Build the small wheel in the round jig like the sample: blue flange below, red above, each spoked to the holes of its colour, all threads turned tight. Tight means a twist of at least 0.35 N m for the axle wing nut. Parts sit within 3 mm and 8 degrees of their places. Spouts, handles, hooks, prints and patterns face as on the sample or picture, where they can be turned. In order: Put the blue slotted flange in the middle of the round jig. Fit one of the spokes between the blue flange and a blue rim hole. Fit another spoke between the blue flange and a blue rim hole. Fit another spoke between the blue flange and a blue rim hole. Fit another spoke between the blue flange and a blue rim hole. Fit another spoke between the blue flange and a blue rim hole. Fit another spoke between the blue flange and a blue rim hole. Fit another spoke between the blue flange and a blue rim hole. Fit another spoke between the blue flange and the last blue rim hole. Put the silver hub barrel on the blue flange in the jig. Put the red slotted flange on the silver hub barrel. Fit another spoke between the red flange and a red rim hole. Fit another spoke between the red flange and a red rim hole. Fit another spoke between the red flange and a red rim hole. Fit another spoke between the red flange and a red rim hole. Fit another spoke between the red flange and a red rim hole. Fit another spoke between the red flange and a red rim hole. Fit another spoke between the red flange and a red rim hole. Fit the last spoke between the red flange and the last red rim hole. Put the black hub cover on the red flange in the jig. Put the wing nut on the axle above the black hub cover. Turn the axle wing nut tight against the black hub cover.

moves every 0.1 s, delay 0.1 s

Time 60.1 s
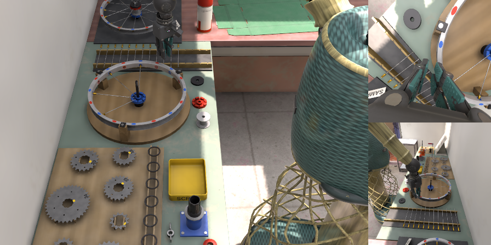C546 R481750593497600503417499445017e560600596

R523512536499530499500
R521518532499528499500
R516525525499522499500e494513509
R511529518500515499500e490516509
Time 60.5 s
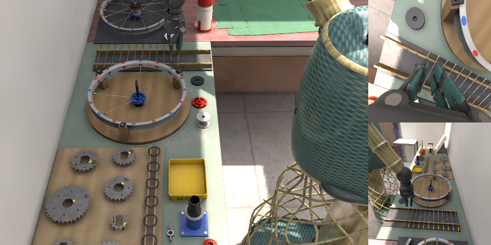C546 R491758610499600501401499489017e562603600

R507529510500509500500e487516505
R503525505500505500500e487515502
R501516501e490510501
R500508499
